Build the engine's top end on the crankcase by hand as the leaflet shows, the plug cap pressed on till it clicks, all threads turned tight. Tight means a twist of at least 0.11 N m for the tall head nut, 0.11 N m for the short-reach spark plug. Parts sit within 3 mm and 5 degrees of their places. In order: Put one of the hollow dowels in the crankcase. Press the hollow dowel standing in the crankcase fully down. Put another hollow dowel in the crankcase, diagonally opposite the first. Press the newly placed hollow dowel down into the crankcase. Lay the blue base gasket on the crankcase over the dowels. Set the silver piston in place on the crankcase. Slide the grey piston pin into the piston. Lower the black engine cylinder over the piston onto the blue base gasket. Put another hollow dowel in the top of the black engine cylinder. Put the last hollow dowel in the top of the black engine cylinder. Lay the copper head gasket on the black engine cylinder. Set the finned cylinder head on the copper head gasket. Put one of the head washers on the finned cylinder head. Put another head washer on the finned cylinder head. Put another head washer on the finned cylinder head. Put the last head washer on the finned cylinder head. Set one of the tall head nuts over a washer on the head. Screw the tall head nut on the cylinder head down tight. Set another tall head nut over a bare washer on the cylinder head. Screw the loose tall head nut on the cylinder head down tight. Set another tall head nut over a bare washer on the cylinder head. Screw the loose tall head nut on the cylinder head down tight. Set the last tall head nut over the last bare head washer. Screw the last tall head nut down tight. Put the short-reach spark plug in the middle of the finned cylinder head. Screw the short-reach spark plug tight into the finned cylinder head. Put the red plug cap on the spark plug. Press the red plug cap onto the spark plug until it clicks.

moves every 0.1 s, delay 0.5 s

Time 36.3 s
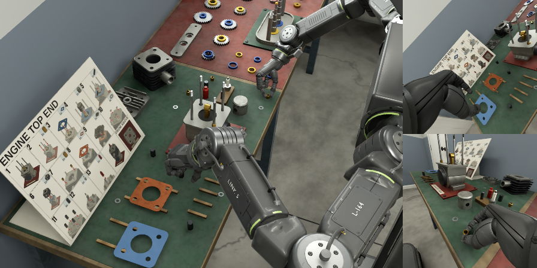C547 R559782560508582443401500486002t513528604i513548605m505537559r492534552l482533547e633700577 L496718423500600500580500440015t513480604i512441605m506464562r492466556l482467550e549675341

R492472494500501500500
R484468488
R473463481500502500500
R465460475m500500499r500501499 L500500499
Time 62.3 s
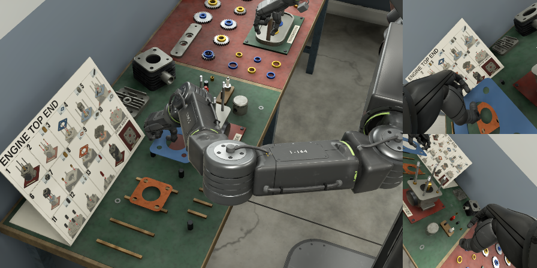C547 R551718557500600499401500513015t513519605i513559605m505536562r491534555l482533550e646676578 L479738472502600499593498464013t514479591i515445592m505463555r492466549l482466545e518675390

L524487547
L524491547e507495548
L524493548
L523495545500501500500
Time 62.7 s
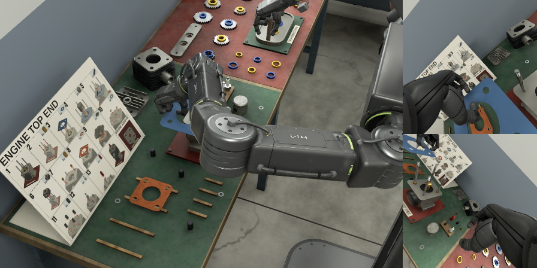C547 R551718557500600499401500513015t513519605i513559605m505536562r491534555l482533550e646676578 L486729486502600499593498463013t514479591i515445592m505463555r492466549l482466545e517670401

L518503535
L512510522t501497498r500499499l500499499
L506511510
hold
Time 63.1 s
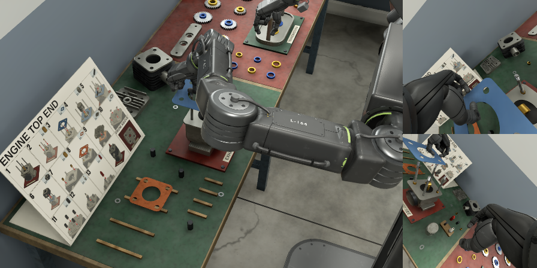C547 R551718557500600499401500513015t513519605i513559605m505536562r491534555l482533550e646676578 L493725501503600499593497463013t514479591i515445592m505463555r492466549l482466545e518668415

hold
hold
hold
hold
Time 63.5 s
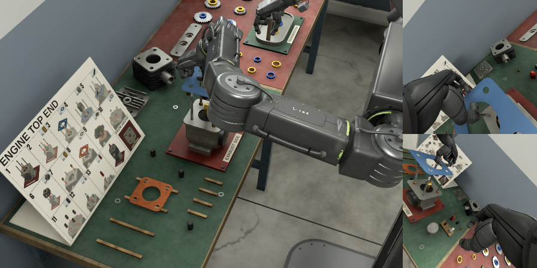C547 R551718557500600499401500513015t513519605i513559605m505536562r491534555l482533550e646676578 L498726513503600498593496462013t515479591i515445592m505463555r492465548l482466544e521668428

hold
hold
hold
hold
L500503498499501501500
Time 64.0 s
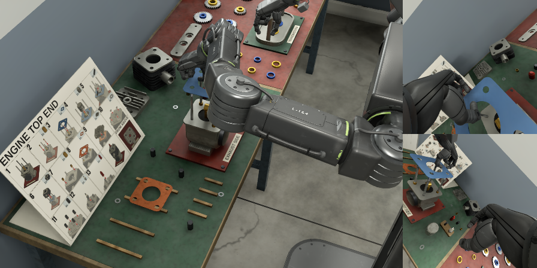C547 R551718557500600499401500513015t513519605i513559605m505536562r491534555l482533550e646676578 L499727514503600499592497462013t515479591i515445592m505463555r492465548l482465544e521670429

L500506498497502501500
L500506498
hold
L501501498
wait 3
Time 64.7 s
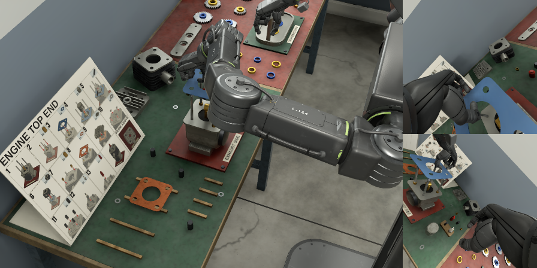C547 R551718557500600499401500513015t513519605i513559605m505536562r491534555l482533550e646676578 L498729513502600497592497461013t515479591i515445592m505463555r492465548l482465544e521670430

hold
hold
Lt499497498i500504499
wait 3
L500501498
L500503499
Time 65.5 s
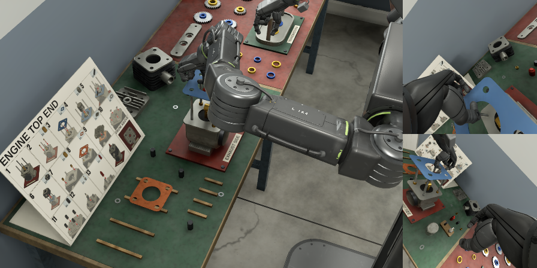C547 R551718557500600499401500513015t513519605i513559605m505536562r491534555l482533550e646676578 L499729513502600496592496461013t515479591i515445592m505463555r492465548l482465544e521670430

L501505499
L501506499
L501506498
L501506498
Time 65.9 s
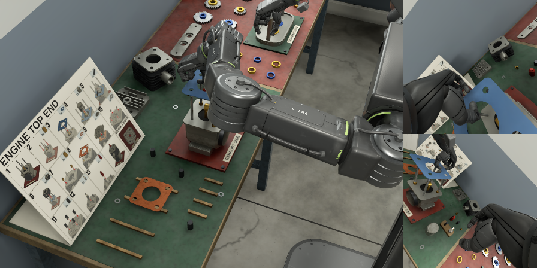C547 R551718557500600499401500513015t513519605i513559605m505536562r491534555l482533550e646676578 L499729513502600496592496461013t514479591i514444592m505463555r492465548l482465544e521670430

hold
L501502499
hold
hold
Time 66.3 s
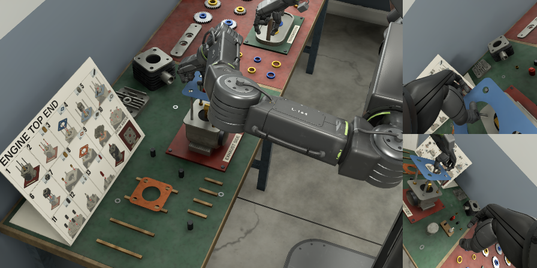C547 R551718557500600499401500513015t513519605i513559605m505536562r491534555l482533550e646676578 L498731513502600496592496461013t514479591i514444592m505463555r492465548l482465544e521671430

hold
hold
hold
L500499498
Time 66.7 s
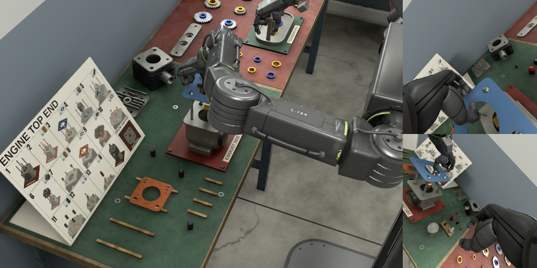C547 R551718557500600499401500513015t513519605i513559605m505536562r491534555l482533550e646676578 L499733513502600496592496461013t514479591i514444592m505463555r492465548l482465544e521672430

L500499497
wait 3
L501502499499500498500
L501504499499500496500
L500506499498500495500
L500507499498500494500
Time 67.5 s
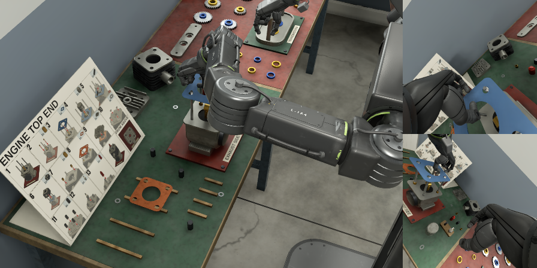C547 R551718557500600499401500513015t513519605i513559605m505536562r491534555l482533550e646676578 L498733513502600496592496461013t514479591i514444592m505463555r492465548l482465544e521672430

L500508499497500494500
L500509498497500494500
L500510498497500494500
L500511499498500494500
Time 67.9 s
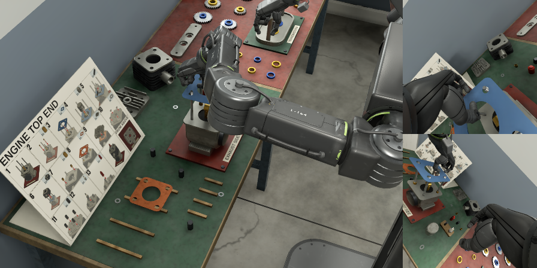C547 R551718557500600499401500513015t513519605i513559605m505536562r491534555l482533550e646676578 L499733513504600495592494461013t514479591i514444592m505463555r492465548l482465544e521673430

L500514499499500495500
L501517499499500497500e502509506
L500519498e502508505
L501519498
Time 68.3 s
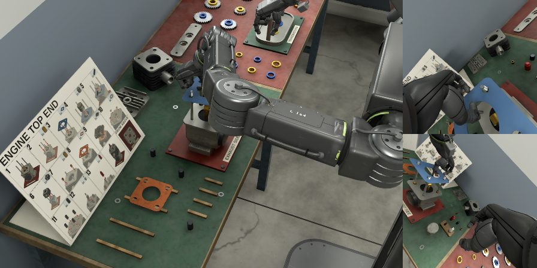C547 R551718557500600499401500513015t513519605i513559605m505536562r491534555l482533550e646676578 L498736513511599492591487461013t514479591i514444592m505463555r492465548l482465544e521675432

L501519498
L501518499
hold
L501506499
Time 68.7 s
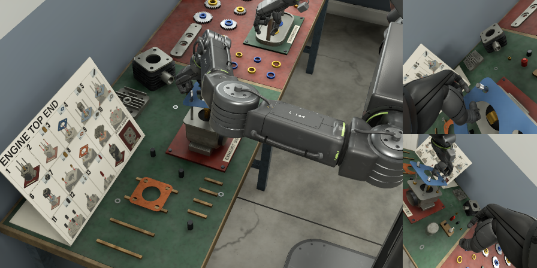C547 R551718557500600499401500513015t513519605i513559605m505536562r491534555l482533550e646676578 L499741513517598490590481461013t514479591i514444592m505463555r492465548l482465544e522678433

L501502498
hold
hold
hold
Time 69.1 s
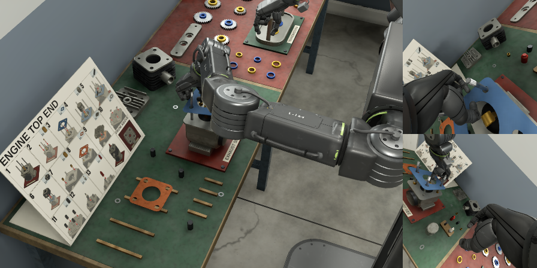C547 R551718557500600499401500513015t513519605i513559605m505536562r491534555l482533550e646676578 L499747513517598489590480462013t514479591i514444592m505463555r492465548l482465544e522681434

hold
hold
hold
hold
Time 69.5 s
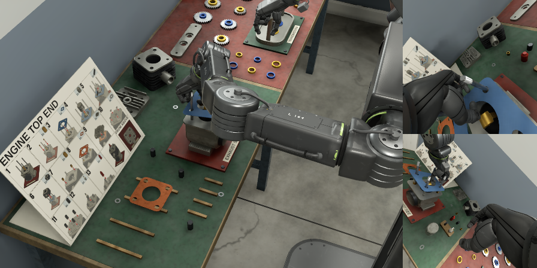C547 R551718557500600499401500513015t513519605i513559605m505536562r491534555l482533550e646676578 L499749513517598489590480462013t514479591i514444592m505463555r492465548l482465544e522682434

hold
L501499500
hold
L501499500
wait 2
Lt500498499
Lt500499500i500501500
Lt500501500i500499500
Lt500502500i500498500
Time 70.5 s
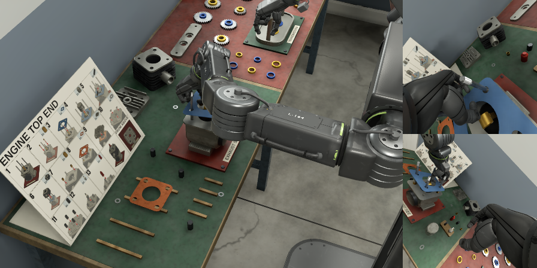C547 R551718557500600499401500513015t513519605i513559605m505536562r491534555l482533550e646676578 L499749513517598489590480462013t514479591i514444592m505463555r492465548l482465544e522682435

Lt500502500i500498500
Lt500503500i500497500
Lt499506500i499494500m500500501r500500501l500500501
Lt499504499i499494499m500501504r500500503l500502502
Lm500501506r500501503l501502503
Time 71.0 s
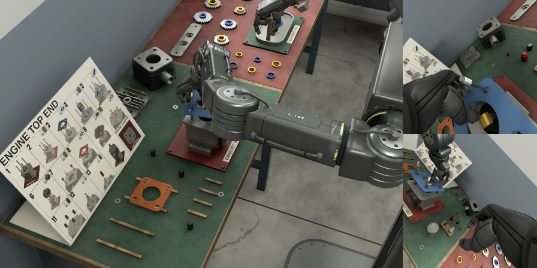C547 R551718557500600499401500513015t513519605i513559605m505536562r491534555l482533550e646676578 L499749513517598490590480462013t514479591i514444593m505463555r492465548l482465544e522682435

Li500499499m500500505r500503503l500501502
Lm500500504r500502503l500500502
hold
hold
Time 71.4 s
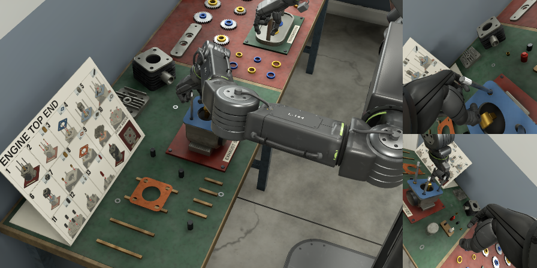C547 R551718557500600499401500513015t513519605i513559605m505536562r491534555l482533550e646676578 L499749513517598490590480461019t514483591i514440592m505463555r492465548l482465544e522682435

L501488499r500499503l501501502
L500477499
L500466498r500500501l500500501
L500460498500500499500r499500500l500500501
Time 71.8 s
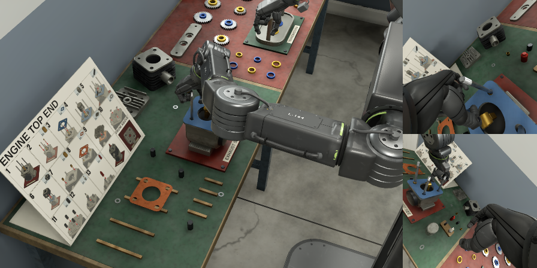C547 R551718557500600499401500513015t513519605i513559605m505536562r491534555l482533550e646676578 L499749513517598490590480462023t513485590i513436591m505463561r492467552l482467547e522682435

L500456498e501476497
L500454498l500500501e502472498
L501458498e504469499
L501465498e504474500
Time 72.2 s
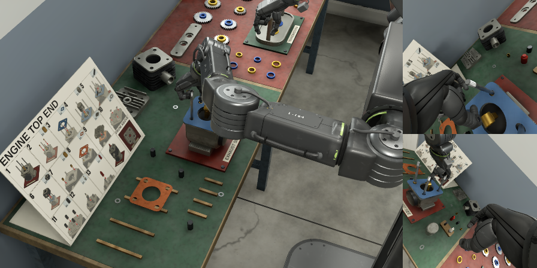C547 R551718557500600499401500513015t513519605i513559605m505536562r491534555l482533550e646676578 L499745513517598490590480461022t513485590i513436591m505464562r492467555l482468549e522681435

L501478498
hold
hold
hold
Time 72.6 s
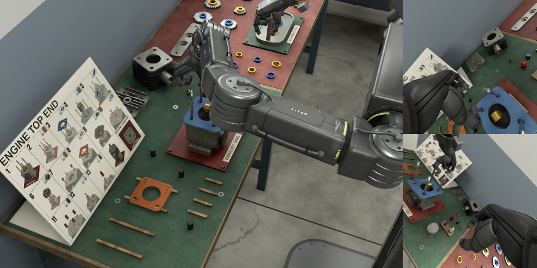C547 R551718557500600499401500513015t513519605i513559605m505536562r491534555l482533550e646677578 L498731513517598490590480461022t513485590i513436591m505464562r491467555l482468550e522673433

hold
hold
Lt504498502i500497502m500500501
Lt522487504i500484506m499501512r500501504l500500501
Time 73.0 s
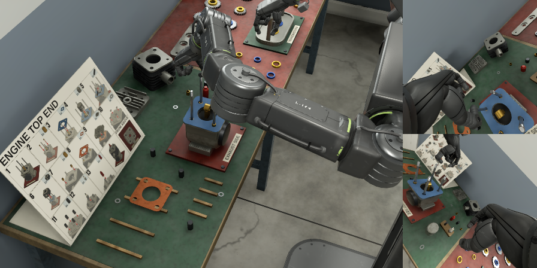C547 R551718557500600499401500513015t513519605i513559605m505536562r491534555l482533550e646676578 L499724513518598489590480462022t513485590i513436591m505464562r491467555l482468550e523667433

Lt538470497i501465503m498476538r499492528l500500512
Lt539454485i504453491m498432537r496458545l493481534
Lt520447473i507466489m499415512r494421526l485445530
Lt498456473i507482490m500436488r495421497l484433508
Lt490473481i506492492r498452481l490450487
Lt492489492i503497496m500494495r500488491l498480487
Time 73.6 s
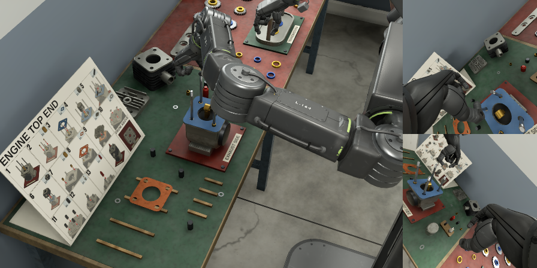C547 R551718557500600499401500513015t513519605i513559605m505536562r491534555l482533550e646676578 L499724513518598489590480461021t527479594i513425596m505465571r491468559l482468551e523666433

Lt495501504i502505504m500516509r500504503
Lt492510513i502513512m501564511r503543517l502518511
Lt486515515i502518514m501586479r505579497l510555509
Lt481515511i501520513m501565451r506575462l515567481
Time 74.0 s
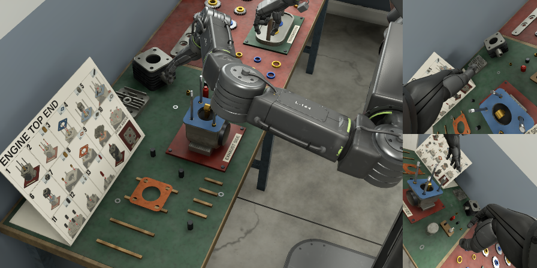C547 R551718557500600499401500513015t513519605i513559605m505536562r491534555l482533550e646676578 L498724513518598489590480462027t556421566i520383586m503379593r485387590l467409582e523666433

Lt485510505r507541451l511546461
Lt491503501r502508468l507516467
Lt497502500i500503501m500499494r499501491l502501487
Lt499502500r500500495l501499495
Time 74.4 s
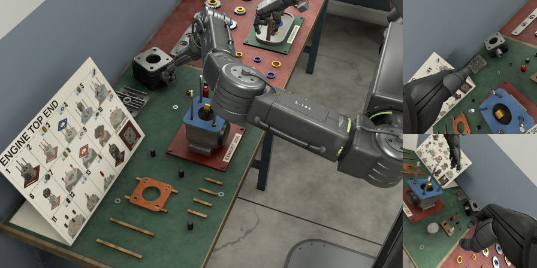C547 R551718557500600499401500513015t513519605i513559605m505536562r491534555l482533550e646676578 L498724513518598489590480462003t546421572i524390591m504421605r486409600l468411582e523666433

L507499497501499501500
L517500494501498502500t500502500r500499497e502486496
L532501489502495504500e502480492
L546502485502493505500e504475492
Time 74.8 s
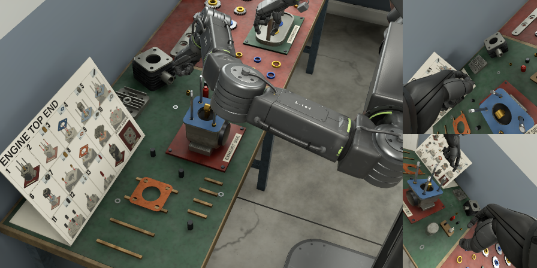C547 R551718557500600499401500513015t513519605i513559605m505536562r491534555l482533550e646676578 L498724513518598489590480462000t528432579i524407602m505467555r492469553l481470550e523666433

L557504481503490506500e509469498
L563508479503489507500e513468505
L558520481503488507500e518472517
L546537484503487507500e515491525
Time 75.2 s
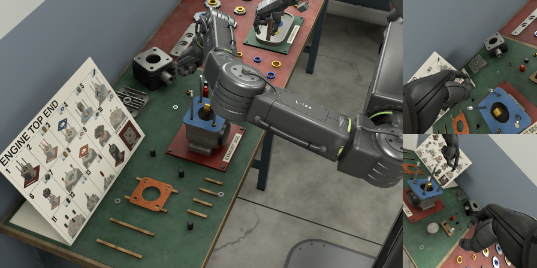C547 R551718557500600499401500513015t513519605i513559605m505536562r491534555l482533550e646676578 L501724512516598491591481463000t528434579i524408602m505466554r492468549l482469546e523665432

L529551489503487507500e504521525
L515558493503489507500e493550520
L504553498502491505500e490559514
L496541501
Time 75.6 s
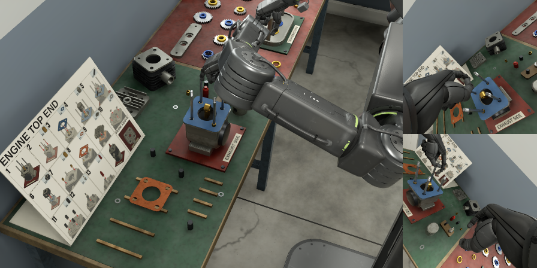C547 R551718557500600499401500513015t513519605i513559605m505536562r491534555l482533550e646676578 L519726507510599496595490472000t528435579i524408602m505466554r492468549l482468546e525655431

L493526501501497502500
hold
L499505500
hold
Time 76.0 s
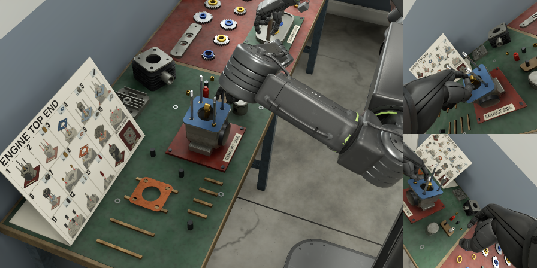C547 R551718557500600499401500513015t513519605i513559605m505536562r491534555l482533550e646676578 L528742505502600499599498485000t528435579i524408602m505466554r492468549l482468546e527658438

L500500499
hold
hold
L500501499
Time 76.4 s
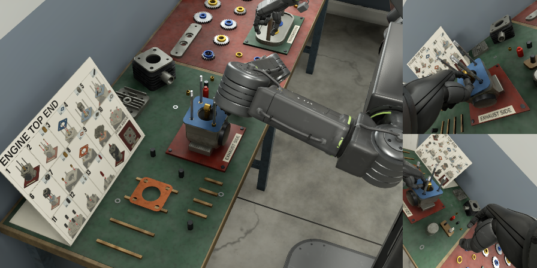C547 R551718557500600499401500513015t513519605i513559605m505536562r491534555l482533550e646676578 L526751505500600500599500489000t528435579i524408602m505466554r492468549l482468546e526670440

L500503499e499508500
L500505499e498511499
L500506498e499509500
L500506498e500506501
L501506498e500506501
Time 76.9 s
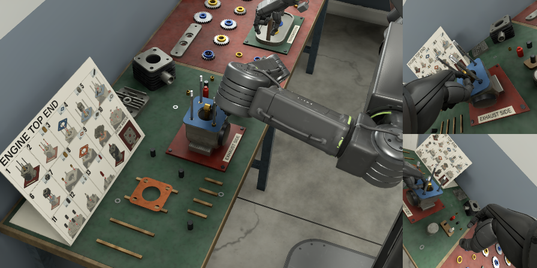C547 R551718557500600499401500513015t513519605i513559605m505536562r491534555l482533550e646676578 L526751505500600500599500489000t528435579i524408602m505466554r492468549l482468546e526671440

L501504499
L502503499
L502501499
L503500499e499506499
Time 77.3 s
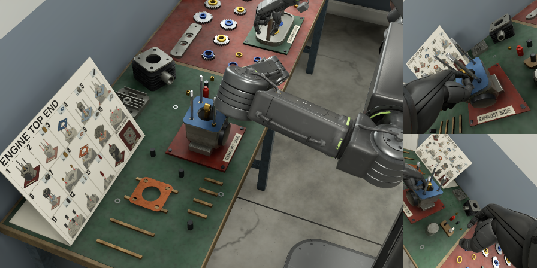C547 R551718557500600499401500513015t513519605i513559605m505536562r491534555l482533550e646676578 L526753505500600500599500489000t528435579i524408602m505466554r492468549l482468546e525673440

Le499506499
hold
L502499499
hold
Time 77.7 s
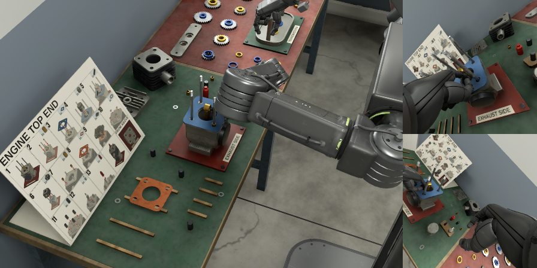C547 R551718557500600499401500513015t513519605i513559605m505536562r491534555l482533550e646676578 L526754505500600500599500489000t528435579i524408602m505466554r492468549l482468546e525674440

L502500499
L502500499
hold
hold
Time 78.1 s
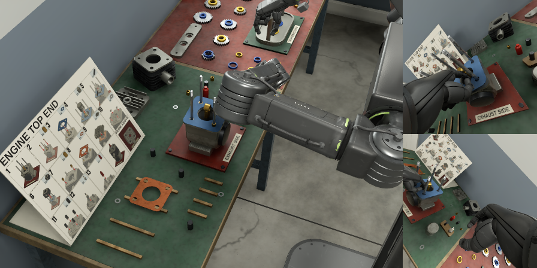C547 R551718557500600499401500513015t513519605i513559605m505536562r491534555l482533550e646676578 L527754505500600500599500489000t528435579i524408602m505466554r492468549l482468546e525676440

hold
hold
hold
hold
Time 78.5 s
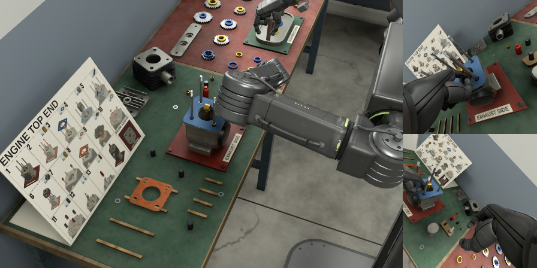C547 R551718557500600499401500513015t513519605i513559605m505536562r491534555l482533550e646676578 L527755506500600500599500489000t528435579i524408602m505466554r492468549l482468546e525676440

hold
Ri500501500
Rt500497500i500504501m500500503
Rt499489502i502513502m499501516
Rt500479501i504522501m498517534
Rt500475498i505524498m499542538
Rt500481497i506516497m501546525
Ri504508498m502536508
Rt500496499m501518500
hold
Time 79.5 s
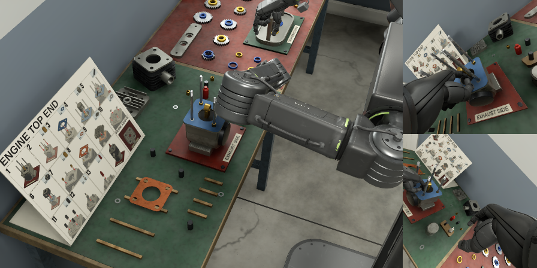C547 R551718557500600499401500513022t513516605i513564607m505536568r491534555l482533550e646676578 L527755506500600500599500489000t528435579i524408602m505466554r492468549l482468546e525676440

R500500498t500502501i500498501m500498500 L501498498
R498505497501497500500t500507501i500492501m500490500 L500493498499499500500
R496513495501493500500t500512501i500488501m500488500 L501486497e502485501
R492523493501488500500t500506502i500498501m500499500 L509483494e503478501
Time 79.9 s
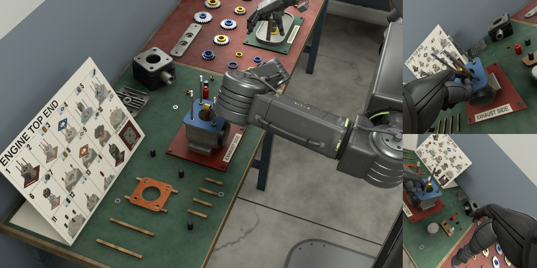C547 R551718557500600499401500513080t512490603i520588605m505585606r491534555l482533550e646676578 L527755506500600500599500489000t528435579i524408602m505466554r492468549l482468546e525676440

R489532491500484500500t501520502i499493501m500494500r500500499l501500499 L519482490e505474503
R487538489500481500500t500497500i500498499m500497500r500500501l501500500 L526483484500501499500e506473502
R486541488500479501500t500495498i500498499 L525483479500502499500e505470498
R486542488500478501500t500493498i500500498 L511481468500504500500e503459486
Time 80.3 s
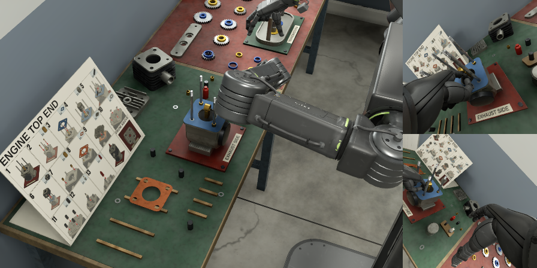C547 R551719557500600500401500511076t512493604i520583606m505582605r491534555l482533550e646676578 L527754505500600500599500489000t528435579i524408602m505466554r492468549l482468546e525676440

R485543488500478501500i500501499 L493479456500507500500e500451469
R485543487500478501500t500502499i500499499 L479477447499509500500e495455452
R485543487501478501500t500504501i500499500m500497500 L472475442499511499500e491463435
R484543487501478501500t501524499i499489500m500488498r500500498l500500498 L470475440499511499500
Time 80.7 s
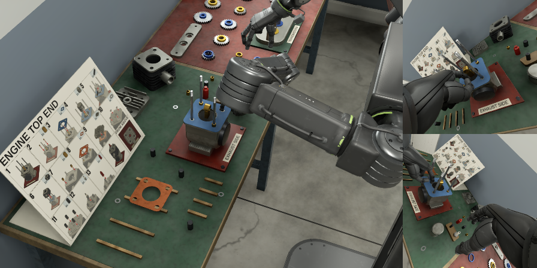C547 R547729554501600500400501493060t513504606i520576607m505576605r492534555l482533550e642676579 L533748502500600500599500489000t528435579i524408602m505466554r492468549l482468546e526668441

R485543488500479501500t500504500i500498500m500499500r500499500l499500500 L470475440500512500500
R486541488500480500500t500495499i501502500m500505500l500500501 L471475441500511500500e498489411
R487538489500481500500i501506500r500500501l500500501 L472475441500512500500e503502404
R490533492501485501500 L472475441500511500500e508518397
